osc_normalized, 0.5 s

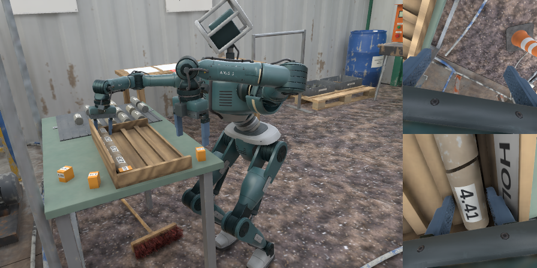R 505 -350 34, 12 -4 -99, 96 -26 13, 49. L 478 251 164, 0 0 -100, 0 100 0, 110. Base. Camera 1018 913 507, -61 -70 -37, -74 67 -5

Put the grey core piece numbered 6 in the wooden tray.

[-0.012, 0.008, 0.189, -0.005, -0.005, -0.001, 0.15, 0.000, 0.000, 0.000, 0.000, 0.000, 0.000, -1.00, 0.000, 0.000, 0.000]
